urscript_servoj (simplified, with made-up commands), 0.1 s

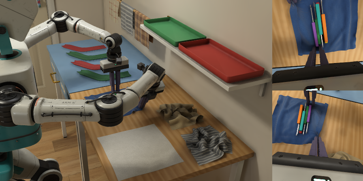R joints 89 27 -88 66 -67 73 -57, 582 -61 800, 0 50 -87, 100 4 3, 4. L joints 107 23 -109 82 -73 80 -32, 519 115 796, 0 0 -100, -100 -6 0, 13. Torso joints 198. Base. Camera 96 -1138 1554, 34 80 -50, 92 -39 0
right: servoj([1.5535, 0.4692, -1.5329, 1.1491, -1.1765, 1.2688, -1.0006])
right: rq_move(248)
left: servoj([1.8665, 0.4036, -1.9111, 1.4310, -1.2685, 1.3994, -0.5547])
left: rq_move(229)
set_torso([0.198])
set_base([0.000, 0.000, 0.0000])

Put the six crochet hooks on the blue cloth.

right: rq_move(244)
left: servoj([1.8644, 0.3923, -1.9084, 1.4239, -1.2674, 1.3998, -0.5500])
set_base([0.000, 0.000, -0.0004])
